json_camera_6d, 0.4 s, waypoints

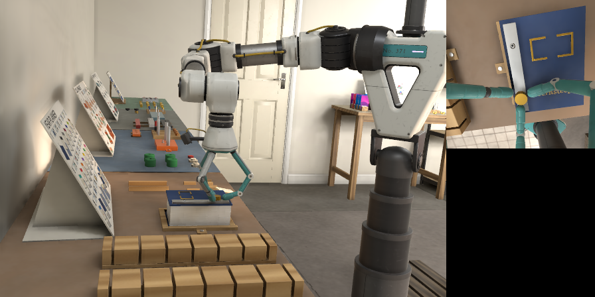R -17 145 1175, -5 98 19, 47 -15 87, 26, tips 0 -20 167, 17 9 167, -16 9 167. Base. Camera 1222, 6 -98 -19
{"arm": {"position": [-0.017, 0.145, 1.175], "rotation": [-0.883, -0.137, 0.449, 0.467, -0.147, 0.872], "gripper": 0.026, "thumb": [0.000, -0.020, 0.167], "index": [0.017, 0.009, 0.167], "middle": [-0.016, 0.009, 0.167]}, "base": [0.000, 0.000, 0.000]}

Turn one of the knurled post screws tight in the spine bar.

{"arm": {"position": [-0.017, 0.145, 1.176], "rotation": [-0.844, 0.061, -0.533, -0.534, -0.195, 0.822], "gripper": 0.026, "thumb": [0.000, -0.020, 0.167], "index": [0.017, 0.009, 0.167], "middle": [-0.016, 0.009, 0.166]}, "base": [0.000, 0.000, 0.000]}
